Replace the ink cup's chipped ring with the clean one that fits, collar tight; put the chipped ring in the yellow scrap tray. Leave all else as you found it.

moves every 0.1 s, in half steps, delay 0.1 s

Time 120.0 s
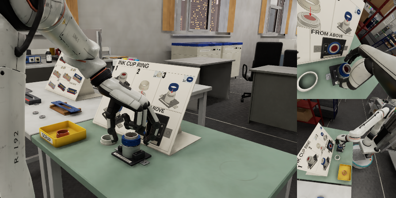C515 R489578421500600498598501518077t521517677i534615678m509616678r486557594l470555584e460486309

R500496496504414500500
R500496496504428501500
R501496496504434501500
R503496497504442500500
R503496497504454500500
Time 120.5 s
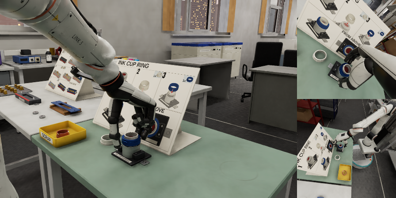C515 R488578421501600498556501583077t521517677i534615678m509616678r486557594l470555584e460484293

R501498498502458501500
R501498498502458501500
R503498499502460501500
R503498497501460503500
R503498497501458503500
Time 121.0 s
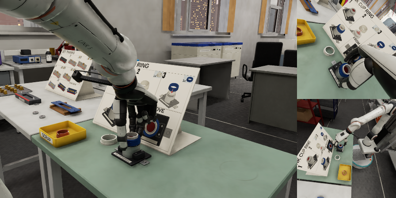C515 R488578421501600499523501597077t522517677i534615678m509616678r486557594l470555584e460484292

R503498499502458501500
R500498500502460501500
R501500498499458502500
R501500498499452502500
R502498501501446503500
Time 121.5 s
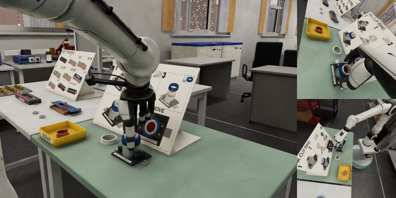C515 R489578421502600500483501599077t522517677i534615678m509616678r486557594l470555584e462485298

R502498501499442502500
R501500498499438502500
R501502498499430504500
R503500499497420503500t500502500i500499500m500499500
R503500499497412501500t500505500i500495500m500495500
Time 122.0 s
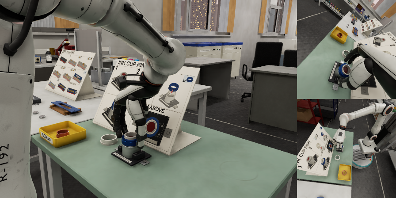C515 R489578421501600501424500565077t522517677i534615678m509616678r486557594l470555584e471487313

R501500498497404501500
R500500500495404502500t500505500i500498500m500498500
R500502500495406502500t501517498i499492499m500493499r500500497l500500497
R500502500496422500500t500504500i500495500m500495500r500499500l501500500
R498500499496460500500t499504500i500491500m500491500r500500501l500500501
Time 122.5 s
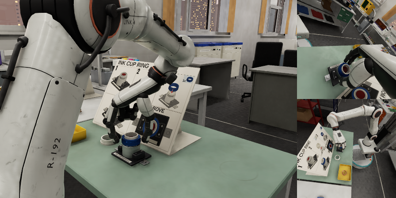C515 R489578421500600503401501486056t523529676i533606678m509607677r486557592l470555583e479498336

Rt499495501i501489501m500489501
R499500497496500500500t499506499i500498499m500498499r500501500
Rt501523495i499494497m500495497r500501496l501501497
R503500499t503539490i498488496m500490495r500500496l501501496
Rt503540489i498483496m500486495r500500496
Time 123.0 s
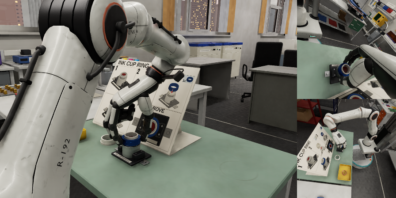C515 R489578421500600501402500482051t522530676i534602677m509602677r486558591l470556583e480499338

Rt503540489i498480496m499483495r500500496l501501496
Rr500500496
Rr500501496l501501497
Rm500483495r500501496l500501497
R497498497500512500500
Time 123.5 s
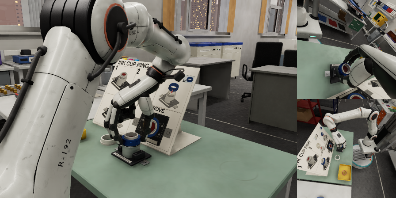C515 R489578421500600500402500482049t522531676i534602678m508601677r486558585l470558577e480499338

R497498497500548500500t504540488r499501496l500501497
R499498497502578501500
R499498497504592501500r500501497l500501497
R497498497504596501500r500502498
R497498497504596501500
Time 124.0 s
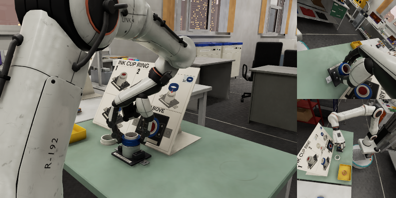C515 R489578421500600498412501548049t521530676i534601678m508601677r486559580l469560572e474490321

R497498497504592500500
R497498497504584500500
R496498499505572498500
R496498499505566498500
R496498499504558500500
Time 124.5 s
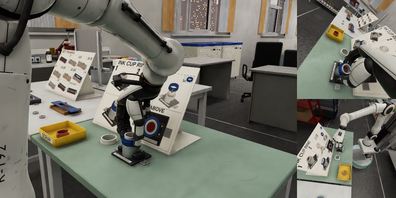C515 R489578421500600499468501595049t520530676i534601678m508601677r486560580l469560572e464485301

R496498499503548499500t506541488r499501499
R496498499501546498500
R498498499503544499500
R497498501503542499500
R496498500501542498500t508541487
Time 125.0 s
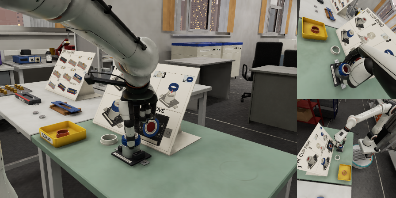C515 R489578421500600499511501599049t520531676i534601678m508601677r485561579l469560572e460484293

R496498500501542498500
R496498500503540499500
R496498500503540499500
R496498500500544500500
R497498503500550500500
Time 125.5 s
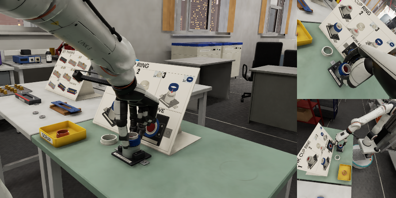C515 R489578420500600500544501590049t521531676i534602678m508602677r485561579l469560572e460485292

R497498503501552498500
R497498503501552498500
R497498503501550498500
R497498503500546500500
R499498504500544500500t508540488i497479495
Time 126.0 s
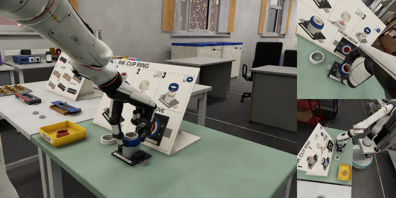C515 R489578420500600500583500556049t521531676i534602678m508602677r485561579l469560572e460485298

R499498504498542499500
R499498504498542499500
R499498504500544500500
R499498502500544500500
R499498502500544500500
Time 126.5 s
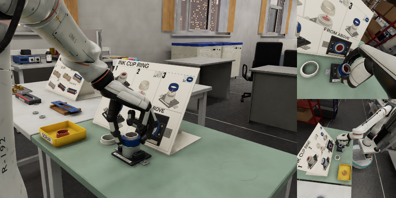C515 R489578421500600500598500519049t518532676i534602678m509602678r485561579l469560572e460486310

R499498502500544500500
R500498500500544500500t514539488m499481494
R501498498499536502500
R501498498500494500500t517539488m499480493
hold
